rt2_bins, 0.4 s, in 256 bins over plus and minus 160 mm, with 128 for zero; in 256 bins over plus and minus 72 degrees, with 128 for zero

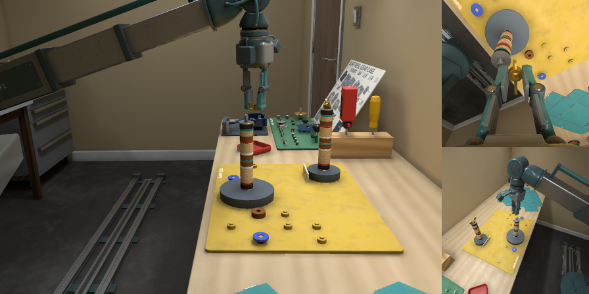R 758 -271 251, 0 0 -100, 66 -75 0, 19. Base. Camera 448 -1092 424, 25 92 -30, 96 -27 -3

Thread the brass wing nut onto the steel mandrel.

0 123 136 130 128 127 132 231 128 128 128
